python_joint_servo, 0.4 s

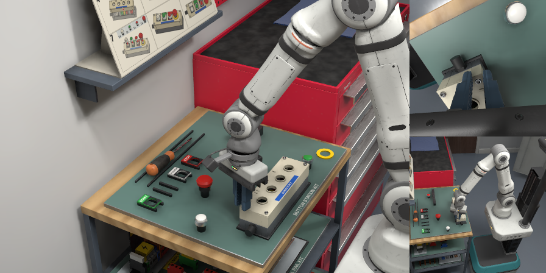R joints -4 14 134 0 31 114, 421 26 890, 1 0 -100, 94 -33 1, 14. Torso joints 462. Base. Camera -116 1024 1799, 45 -71 -54, -85 -52 -3
arm.servo_j([-0.075, 0.252, 2.344, -0.008, 0.538, 1.986])
arm.gripper.move(0.014)
torso.move(0.462)
base.move(0.000, 0.000, 0.000)

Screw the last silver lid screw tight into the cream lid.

arm.servo_j([-0.079, 0.242, 2.358, -0.022, 0.533, 1.036])
